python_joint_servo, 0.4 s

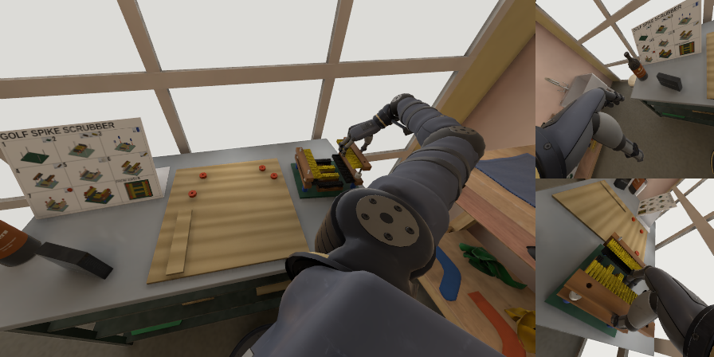R joints 93 108 -100 45 132 -88 -111, 199 -767 156, 10 -10 -99, 74 68 0, 59, tips 15 10 124, 24 84 125, 7 84 125, -10 42 56, -22 41 51. L joints 4 118 36 118 110 -79 43, 400 303 462, 0 0 -100, -100 0 0, 96, tips 15 12 123, 21 -106 124, 4 -106 125, -13 -107 122, -28 -104 102. Torso joints 777. Base. Head -52 44. Camera 100 -65 604, 44 -57 -70, -79 -61 0
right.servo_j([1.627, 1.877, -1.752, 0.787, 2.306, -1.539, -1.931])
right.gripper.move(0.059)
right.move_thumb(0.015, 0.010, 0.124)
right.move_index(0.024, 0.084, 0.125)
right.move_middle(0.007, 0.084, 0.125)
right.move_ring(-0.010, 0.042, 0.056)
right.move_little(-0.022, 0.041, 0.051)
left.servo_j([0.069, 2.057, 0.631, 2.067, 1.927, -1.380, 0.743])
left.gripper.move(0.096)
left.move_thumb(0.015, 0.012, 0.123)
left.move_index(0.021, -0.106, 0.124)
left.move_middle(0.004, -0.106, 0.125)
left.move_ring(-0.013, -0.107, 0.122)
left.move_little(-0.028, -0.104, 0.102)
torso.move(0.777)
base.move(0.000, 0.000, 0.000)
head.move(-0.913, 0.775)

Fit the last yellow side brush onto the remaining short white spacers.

right.servo_j([1.651, 1.867, -1.819, 0.765, 2.337, -1.516, -1.955])
right.gripper.move(0.044)
right.move_thumb(0.016, 0.028, 0.122)
right.move_index(0.023, 0.075, 0.125)
right.move_middle(0.006, 0.074, 0.123)
right.move_ring(-0.011, 0.042, 0.057)
right.move_little(-0.021, 0.041, 0.052)
left.servo_j([0.070, 2.056, 0.631, 2.068, 1.927, -1.382, 0.743])
